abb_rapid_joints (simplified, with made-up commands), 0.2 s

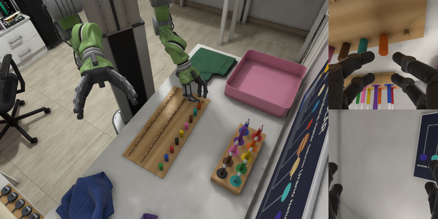R joints -9 -31 58 121 140 84 68, 534 -192 1185, 97 -11 -21, 9 99 -10, 126, tips 18 -74 147, 18 74 147, -18 74 147, -18 -74 147. L joints -13 -37 18 130 136 94 88, 394 194 842, 57 14 -81, -24 97 0, 25, tips 18 20 146, 18 -20 147, -18 -20 147, -18 20 147. Torso joints 688. Base. Camera 942 -183 1634, -57 21 -80, 43 90 -7
T_ROB_R: MoveAbsJ [-8.6,-31.4,58.4,121.3,140.3,84.5,67.8], v10, fine, tool0;
T_ROB_R: g_MoveTo 126.1;
T_ROB_R: Set_thumb [18.4,-73.9,146.7];
T_ROB_R: Set_index [18.4,73.7,146.7];
T_ROB_R: Set_middle [-18.4,73.7,146.7];
T_ROB_R: Set_ring [-18.4,-73.7,146.7];
T_ROB_L: MoveAbsJ [-13.2,-37.3,18.1,130.1,135.9,94.0,87.6], v10, fine, tool0;
T_ROB_L: g_MoveTo 24.7;
T_ROB_L: Set_thumb [18.3,20.4,146.4];
T_ROB_L: Set_index [18.4,-20.3,146.7];
T_ROB_L: Set_middle [-18.4,-20.3,146.6];
T_ROB_L: Set_ring [-18.4,20.4,146.7];
Set_torso [688.1];
Set_base [0.0,0.0,0.0];

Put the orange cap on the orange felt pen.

T_ROB_R: Set_ring [-18.4,-73.6,146.7];
T_ROB_L: MoveAbsJ [-13.3,-37.6,17.8,130.2,136.1,93.4,88.0], v20, fine, tool0;
T_ROB_L: Set_thumb [18.1,20.6,147.0];
T_ROB_L: Set_index [18.4,-20.4,146.6];
T_ROB_L: Set_middle [-18.4,-20.4,146.5];
T_ROB_L: Set_ring [-18.4,20.5,146.7];
Set_base [-0.1,-0.1,0.0];
